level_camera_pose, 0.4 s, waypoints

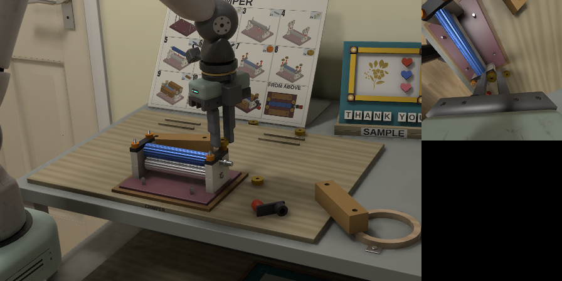R -3 500 1226, 0 100 0, 78 0 62, 22. Camera 611, -2 38 92, 100 5 0
R499625556500600500578500562022

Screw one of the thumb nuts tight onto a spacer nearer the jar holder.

R499625556500600500598500481018
